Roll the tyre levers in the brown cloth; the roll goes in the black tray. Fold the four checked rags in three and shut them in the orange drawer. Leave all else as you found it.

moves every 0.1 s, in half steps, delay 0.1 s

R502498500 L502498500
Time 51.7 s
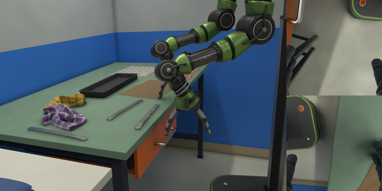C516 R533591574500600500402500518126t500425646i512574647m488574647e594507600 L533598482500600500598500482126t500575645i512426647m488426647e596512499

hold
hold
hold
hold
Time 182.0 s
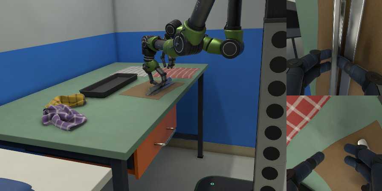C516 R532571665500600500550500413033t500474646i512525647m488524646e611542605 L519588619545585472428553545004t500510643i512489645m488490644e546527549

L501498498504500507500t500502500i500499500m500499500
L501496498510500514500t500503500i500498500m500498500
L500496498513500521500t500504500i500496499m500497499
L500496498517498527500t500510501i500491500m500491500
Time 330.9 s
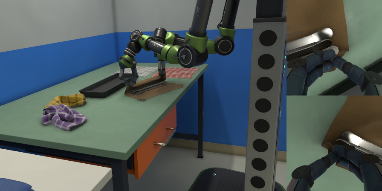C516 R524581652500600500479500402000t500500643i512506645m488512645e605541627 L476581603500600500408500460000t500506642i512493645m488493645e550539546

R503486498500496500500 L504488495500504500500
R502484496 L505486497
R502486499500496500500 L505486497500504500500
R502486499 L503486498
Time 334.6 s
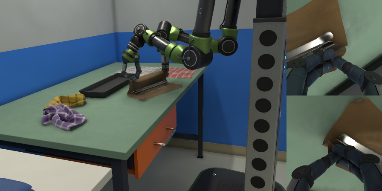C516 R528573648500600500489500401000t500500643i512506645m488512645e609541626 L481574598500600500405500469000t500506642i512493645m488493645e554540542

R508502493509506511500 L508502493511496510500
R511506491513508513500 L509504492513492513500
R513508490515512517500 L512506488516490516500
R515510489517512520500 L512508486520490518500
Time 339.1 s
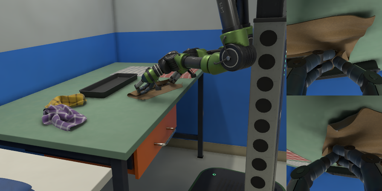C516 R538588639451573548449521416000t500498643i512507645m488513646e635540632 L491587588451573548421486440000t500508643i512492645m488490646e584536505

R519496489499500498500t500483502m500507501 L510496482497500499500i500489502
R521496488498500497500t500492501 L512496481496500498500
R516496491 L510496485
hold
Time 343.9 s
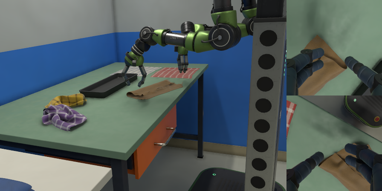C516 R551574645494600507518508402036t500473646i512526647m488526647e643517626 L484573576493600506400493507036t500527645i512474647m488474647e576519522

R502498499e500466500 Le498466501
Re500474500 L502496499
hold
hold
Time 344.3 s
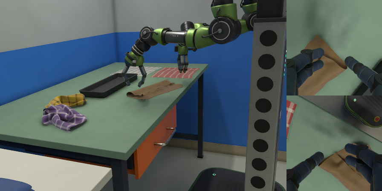C516 R551574645494600507518508402036t500473646i512526647m488526647e643511626 L484573576493600506400493507036t500527645i512474647m488474647e576513522

hold
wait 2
R503498498500498500500 L505498497 B501501499
R508498498 L510498494 B503502497
R511498496 L516500491500498500500 B506503496
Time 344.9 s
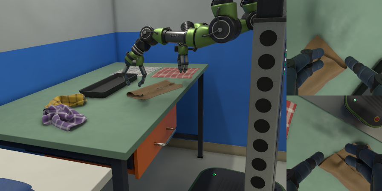C516 R551573645494600507518508402036t500473646i512526647m488526647e643510626 L484573576493600506401493507036t500527645i512474647m488474647e576512522

R513498495500498500500 L519500489 B508504494
R515500494500496500500 L524500486500496500500 B509506493
R516500492 L529500482 B510507492
R522498489500494500500 L534500479500496500500 B512507491
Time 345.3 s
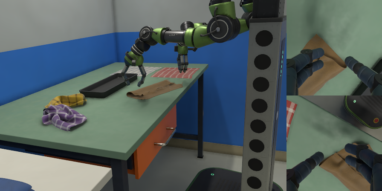C516 R550574646494600506518507402036t500473646i512526647m488526647e643510625 L484573576493600506401493508036t500527645i512474647m488474647e574512520

R523498488 L536498478500496500500 B513507490
R526498488500494500500 L537500477499494498500 B513508489
R527500490500494500500 L538498478500494500500 B513508489
R527500490500494500500 L540500477500494500500 B514508489
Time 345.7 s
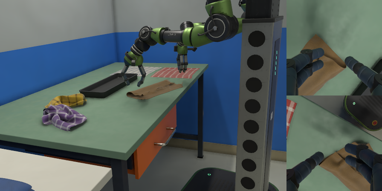C516 R550573646494600507518508402036t500473646i512526647m488526647e642509625 L483573576493600506401493508036t500527645i512474647m488474647e571510517

R526500488500494500500 L539500476500494500500 B513508490
R524500489 L538500477 B512508490
R524500489500496500500 L536500478500496500500 B511507491
R520498491500496500500 L532498480500496500500 B511506492
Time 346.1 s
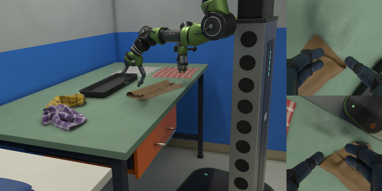C516 R550573645494600507518508402036t500473646i512526647m488526647e642507625 L483573576493600506401493508036t500527645i512474647m488474647e567508512

R520498493 L527498483500496500500 B509505493
R515498494498496501500 L522498487500496500500 B507504494
R512500496 L519500489 B505503496
R509500496 B503502498
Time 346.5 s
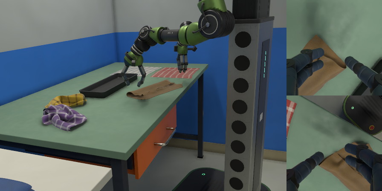C516 R550573645494600506518507402036t500473646i512526647m488526647e642506625 L484573576493600506401493508036t500527645i512474647m488474647e565507510

hold
hold
hold
hold
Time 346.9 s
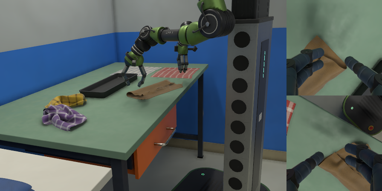C516 R550573645494600506518507402036t500473646i512526647m488526647e642505625 L484573575493600506401493507036t500527645i512474647m488474647e564506509

hold
hold
E500507
E500519
E500526
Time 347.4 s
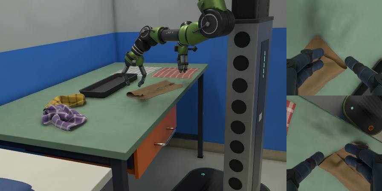C516 R550573645494600506518507402036t500473646i512526647m488526647e642505625 L484573575493600506401493507036t500527645i512474647m488474647e565506509

E500522
hold
hold
hold
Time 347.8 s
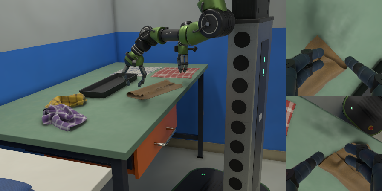C516 R550573645494600506518507402036t500473646i512526647m488526647e642505625 L484573575493600506401493507036t500527645i512474647m488474647e565506509

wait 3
R499502496500502500500t500498500i500502500m500502500 L503502500500498500500t500502500i500498500m500498500
R498504494500506500500 L504504502500496500500
R495508486497512500500 L510508503499490498500m500498500
R490512480497518500500 L514512505498486497500
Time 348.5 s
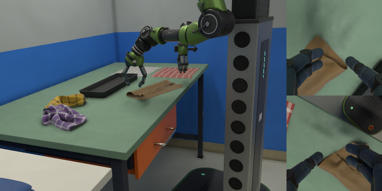C516 R550574645494600506516507402039t500472646i512528647m488527647e642506625 L485574575493600506400493506039t500529645i512473647m488473647e564506509

R488518469496524498500 L518518507499478496500
R484524465495530496500 L523522511498474494500
R483528460495534496500 L524526512498470494500
R481528457493538498500 L527526513496468495500
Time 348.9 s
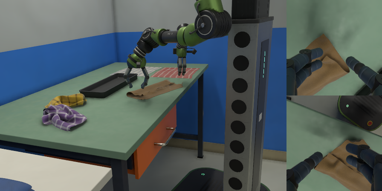C516 R548577640495600505503505400039t500471646i512528647m488528647e637507627 L488577577495600505400496494039t500529645i512473647m488472647e561507509

R481528457495538496500 L528528511495468494500
R480528455494538495500 L529528513495468494500
R482532459494536495500 L527534513495470494500
R483538460495534496500 L525538511496472495500
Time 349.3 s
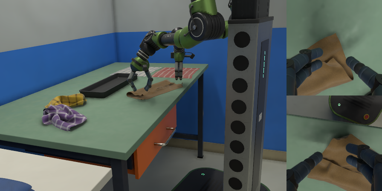C516 R545582633498600502481502402039t500471646i512528647m488528647e628510628 L492581579498600502403498476040t500529645i512472647m488472647e555508510

R489540471496526498500 L519538509498480497500
R493538480496516498500 L514538505498486497500
R498530491 L507530502
R499522496499504498500 L504522499
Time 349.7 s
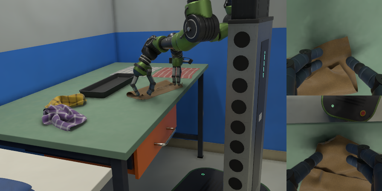C516 R543588628500600500468500405039t500471646i512528647m488528647e620512628 L495588580500600500406500465040t500529645i512472647m488472647e552510513

R502512499500502500500
hold
hold
hold
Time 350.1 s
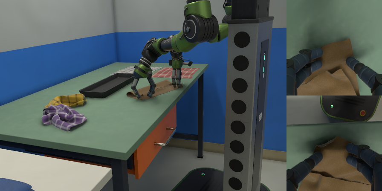C516 R543590628500600500467500406039t500471646i512528647m488528647e619512627 L495590580500600500406500465040t500529645i512472647m488472647e551510514

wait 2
R500500500 L501500502
R500502500 L501502502
R500506500 L500504500
R502506499
R502508499 L502502499
L502502499
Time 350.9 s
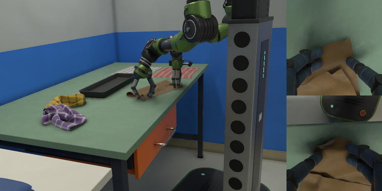C516 R543591628500600500467500406039t500471646i512528647m488528647e619512627 L495591580500600500406500465040t500529645i512472647m488472647e551510514

hold
R502506499 L500504500
Li500499500
R500504500m500501500
hold
Li500499500
Rt500499500
hold
Rt500502500i500498501m500498500 Lt500498500i500502500m500502500
R502504499t500505500i500496500m500495500 L503504500t500496500i500505500m500505500
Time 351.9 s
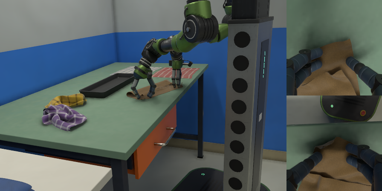C516 R543591628500600500467500406040t500471645i512528646m488528646e618512627 L495591580500600500406500465040t500529645i512472646m488472647e551510514

R500506497i500495500 Lt500496500
Rt500505500i500495500m500495500 L506504501t500496500i500505500m500505500
R502504496t500504500i500495500m500495500 L506504501t500496500i500505500m500505500
R502504496t500504500i500495500m500495500 L506504501t500496500i500505500m500505500
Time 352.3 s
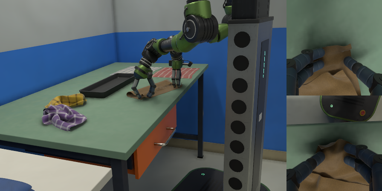C516 R543591627500600500467500406030t500476645i512524646m488523647e618512627 L496591581500600500406500465031t500524645i512476646m488476647e551510514

R502506496t500504500i500495500m500495500 L506504501t500496500i500505500m500505500
R500506497t500504500i500495500m500495500 Lt500496500i500505500m500505500
R502506496t500504500i500495500m500495500 L504504499t500496500i500505500m500505500
R502506496t500504500i500495500m500495500 L504504499t500496501i500505500m500505500
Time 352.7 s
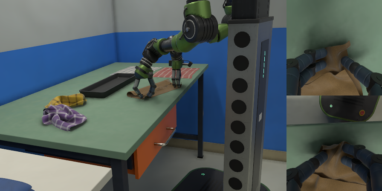C516 R542591627500600500467500406022t500481645i512521647m488518647e618512627 L496591581500600500406500465022t500520645i512480647m488480647e550510514

R502506496t500504501i500495500m500495500 L504506499t500496501i500505500m500506500
R502506496t500504501i500495500m500494500 L504506499t500496500i500506500m500506500
R502506496t500504500i500495500m500494500 L504506499t500495500i500506500m500506500
Rt500505500i500494500m500494500 L504506499t500495500i500506500m500507500
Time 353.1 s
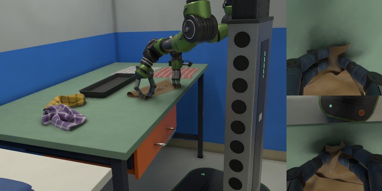C516 R542591626500600500467500406013t500486646i512518647m488513647e618512628 L497591581500600500406500465014t500515645i512484647m488484647e550510514

R502506499t500505500i500494500m500494500 L502504499t500495500i500506499m500507499
Rt500505500i500494499m500493499 Lt500495500i500507499m500504499
Rt500505500i500499499m500493499 Lt500495500i500507499m500501499
Rt500505500m500498499 Lt500495500i500506500
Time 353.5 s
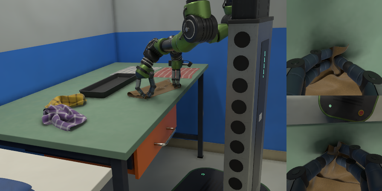C516 R542591625499600500467499406002t500492645i512514647m488508647e617512628 L497591581501600500406501465002t500508646i512490647m488486647e550510513

Rt500505500i500501500 L500504497t500495500i500505500
Rt500505500 Lt500495500i500506500
Rt500503498i500497499m500494498 Lt500497499i500502499
Rt500508495i500492497m500489496 Lt500494497i500507497m500506498
